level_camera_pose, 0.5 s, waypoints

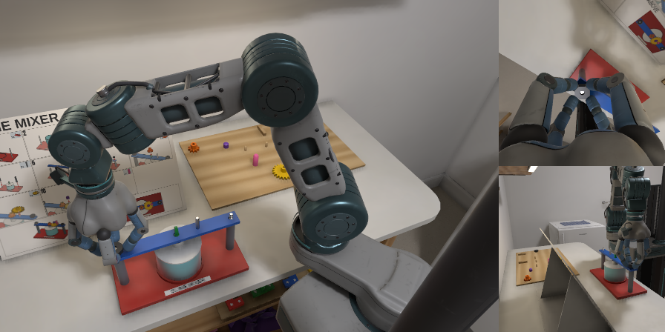R -220 597 423, 0 100 0, 96 0 27, 29, tips 0 -24 157, 24 0 157, 0 24 158, -23 0 157. Base. Camera 736, 4 66 75, 100 -6 0
R445649356500600500596500527029t500500500i500500500m500500500r500500500 B500500500

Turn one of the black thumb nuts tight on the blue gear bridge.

R445649356500600500595500530038t500495501i504500500m500505500r495500500
